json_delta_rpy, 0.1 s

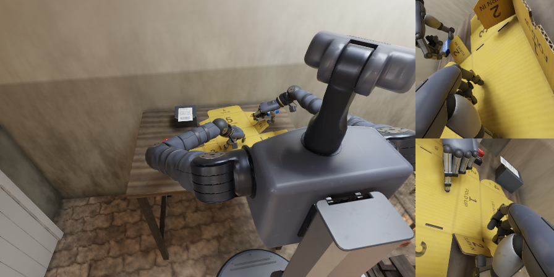R 654 -133 48, 4 17 -99, 21 96 17, 29, tips 16 17 107, 16 77 108, 6 43 74, -10 40 66, -22 39 59. L 550 40 15, 22 6 -97, -35 94 -2, 63, tips 12 7 122, 15 -98 125, 6 -44 74, -10 -40 66, -22 -39 60. Base. Camera -278 274 873, 72 -9 -69, -15 -99 -4

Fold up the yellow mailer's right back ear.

{"right": {"position": {"x": -2.0, "y": 12.5, "z": 5.7}, "rotation": {"roll": 1.8, "pitch": -0.1, "yaw": 0.0}, "grip": 0.25}, "left": {"index": {"index_x": -1.0, "index_y": 0.8, "index_z": 0.6}}, "base": {"forward": 0.0, "left": 0.0, "turn_left": 0.1}}
